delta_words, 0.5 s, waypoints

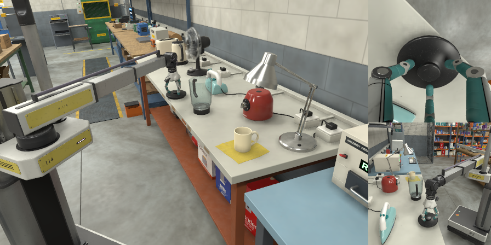R -103 647 1835, 6 99 10, -49 -6 87, 70, tips 0 -43 147, 37 22 146, -37 21 146. Camera 1590, -3 44 90, 100 7 0

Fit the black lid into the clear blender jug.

R away 1 tipaway 0 close 40t500538487i457475480m543476480
